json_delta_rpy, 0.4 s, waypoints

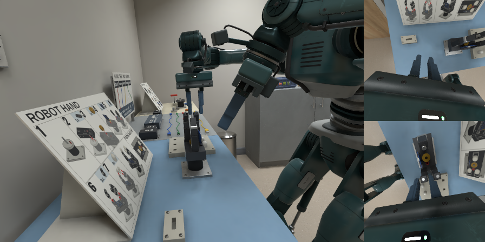R 460 1 189, 0 0 -100, 100 -1 0, 24. L 425 247 206, 47 -17 -86, -34 -94 0, 18. Base. Camera 520 631 301, -2 -97 -22, -100 4 -8

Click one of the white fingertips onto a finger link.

{"right": {"position": {"x": -7.7, "y": -17.4, "z": 6.6}, "rotation": {"roll": 3.4, "pitch": -0.1, "yaw": -7.3}, "grip": 0.36}, "left": {"position": {"x": 0.1, "y": 0.1, "z": -0.7}}, "base": {"forward": -0.2, "left": 0.3, "turn_left": 0.0}}
